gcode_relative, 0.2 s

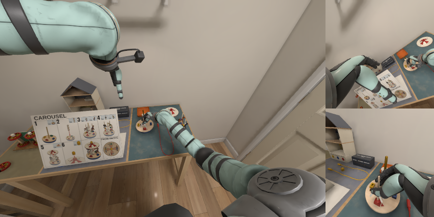R 631 -135 112, 18 65 -74, 97 -24 3, 17, tips 13 25 105, 18 54 105, 3 54 106. L 474 -36 462, 0 0 -100, -100 0 0, 81, tips 13 10 103, 18 -89 104, 3 -90 105. Base. Camera 98 -36 653, 71 -33 -63, -40 -91 2

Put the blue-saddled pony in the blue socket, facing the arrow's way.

T1 G91 G1 X-0.4 Y-3.0 Z23.5 A-0.6 B0.0 C0.0 S20.2
T1 M100 (thumb) -0.1 -1.9 0.0
T1 M100 (index) 0.0 1.9 0.0
T1 M100 (middle) 0.0 1.9 0.0
